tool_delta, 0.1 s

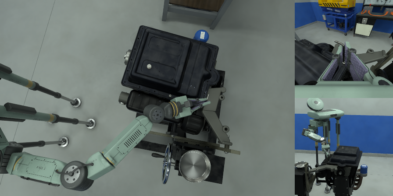R 248 861 129, 91 33 24, 25 1 -97, 4. Camera 1885, 0 99 17, 100 0 0

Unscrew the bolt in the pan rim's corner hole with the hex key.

R499499501487500504496
